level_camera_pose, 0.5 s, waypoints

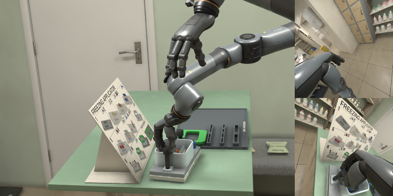R 21 630 1459, -1 100 1, -63 -1 78, 21, tips 12 28 123, 25 64 124, 6 67 125, -14 43 56. L 85 286 1179, 0 100 0, 71 0 70, 96, tips 17 13 122, 29 -106 123, 6 -107 125, -18 -107 121. Camera 748, -2 29 96, 100 7 0
R505657615499600501437499578021t500500500i500500500m500500500r500500500 L521572545500600500571500570096t500500500i500500500m500500500r500500500

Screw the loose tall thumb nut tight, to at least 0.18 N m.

R506657615500600500400500502031t505496500i501507500m500503500r500499507
